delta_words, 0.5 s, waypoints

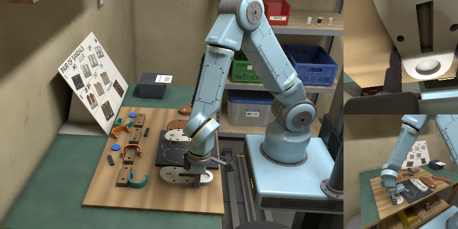R 87 689 752, 0 100 0, 7 0 100, 63. Camera 718, 1 52 86, 100 -2 0

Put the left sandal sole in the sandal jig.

R up 37 away 9 tipaway 0 close 14
